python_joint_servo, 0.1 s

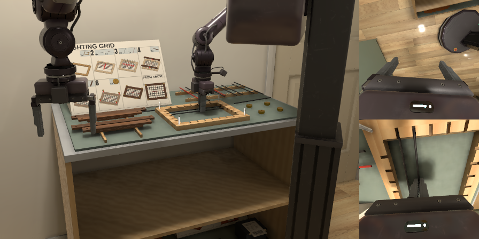R joints 70 75 -113 109 -49 -18 76, 326 -352 27, 1 0 -100, -68 73 0, 4. L joints 107 60 -128 103 -65 3 -111, 450 329 162, 0 0 -100, -88 -47 0, 110. Torso joints 830. Base. Camera -87 990 463, 34 -88 -32, -94 -35 0
right.servo_j([1.218, 1.306, -1.980, 1.899, -0.861, -0.313, 1.318])
right.gripper.move(0.004)
left.servo_j([1.862, 1.041, -2.239, 1.796, -1.134, 0.051, -1.940])
left.gripper.move(0.110)
torso.move(0.830)
base.move(0.000, 0.000, 0.000)

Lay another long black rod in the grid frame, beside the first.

right.servo_j([1.217, 1.298, -1.979, 1.893, -0.867, -0.312, 1.322])
right.gripper.move(0.019)
